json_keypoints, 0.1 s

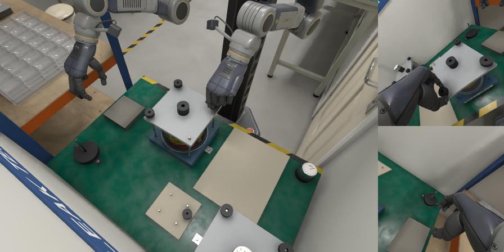R 535 -205 174, 0 9 -100, 100 -1 0, 52, tips 15 13 125, 24 80 126, 6 80 125, -10 40 66, -22 39 60. L 372 126 167, 0 0 -100, -100 5 0, 12, tips 16 -28 124, 16 -65 126, 7 -45 63, -10 -43 56, -22 -42 51. Base. Camera 761 305 691, -44 -32 -84, -56 83 -2
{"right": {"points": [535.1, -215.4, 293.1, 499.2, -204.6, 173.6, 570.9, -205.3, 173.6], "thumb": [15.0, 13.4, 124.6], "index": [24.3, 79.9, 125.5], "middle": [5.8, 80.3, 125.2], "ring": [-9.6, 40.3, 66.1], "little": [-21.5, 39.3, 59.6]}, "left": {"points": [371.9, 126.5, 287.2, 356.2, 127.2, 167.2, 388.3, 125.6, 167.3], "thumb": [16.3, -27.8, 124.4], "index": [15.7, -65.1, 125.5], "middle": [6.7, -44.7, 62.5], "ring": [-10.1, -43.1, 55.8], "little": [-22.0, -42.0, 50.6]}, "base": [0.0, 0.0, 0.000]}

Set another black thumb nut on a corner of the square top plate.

{"right": {"points": [535.1, -215.4, 293.2, 499.2, -204.6, 173.7, 570.9, -205.3, 173.6], "index": [24.2, 80.7, 125.5], "middle": [5.8, 81.2, 125.6], "ring": [-9.6, 40.1, 65.4], "little": [-21.4, 39.4, 59.7]}, "left": {"points": [371.9, 126.8, 286.8, 354.9, 127.6, 166.7, 389.8, 125.9, 166.8], "thumb": [16.9, -25.4, 124.4], "index": [16.0, -67.5, 125.6], "middle": [6.7, -44.7, 62.4], "ring": [-10.2, -43.4, 55.7], "little": [-21.7, -42.1, 50.5]}, "base": [0.1, 0.0, 0.000]}
